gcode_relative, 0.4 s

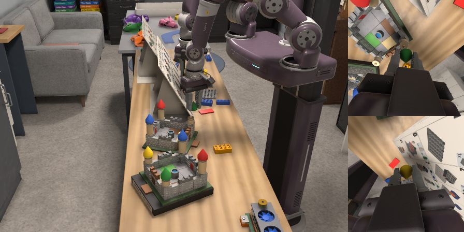R 332 -151 201, -1 0 -100, 76 -65 -1, 31. L 381 12 136, 0 0 -100, -100 -7 0, 31. Base. Camera 940 1109 770, -35 -80 -48, -92 40 0

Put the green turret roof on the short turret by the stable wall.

T1 G91 G1 X0.0 Y0.0 Z0.0 A0.0 B0.0 C0.0 S0.0
T2 G91 G1 X5.4 Y-0.9 Z-3.2 A-0.3 B-0.2 C0.0 S0.3
